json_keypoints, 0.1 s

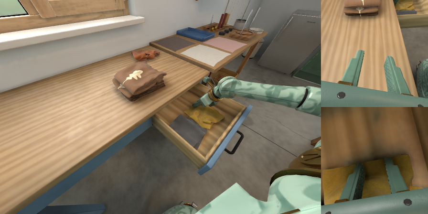R 555 -415 665, 48 15 -87, 28 -96 -2, 34. L 532 292 979, 22 -81 -54, -97 -12 -21, 35. Base. Head -26 49. Camera 258 -34 1126, 60 -29 -75, -43 -90 0
{"right": {"points": [497.5, -433.2, 768.5, 547.2, -388.9, 665.1, 562.2, -440.4, 664.2]}, "left": {"points": [505.5, 389.4, 1043.9, 505.5, 288.9, 972.8, 558.5, 295.5, 984.5]}, "base": [0.0, 0.0, 0.000], "head": [-0.448, 0.848]}

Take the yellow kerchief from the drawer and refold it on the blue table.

{"right": {"points": [498.3, -432.3, 766.9, 548.1, -388.0, 663.5, 563.1, -439.5, 662.6]}, "left": {"points": [505.8, 389.6, 1043.6, 505.8, 289.1, 972.6, 558.8, 295.7, 984.2]}, "base": [0.1, 0.0, 0.000]}
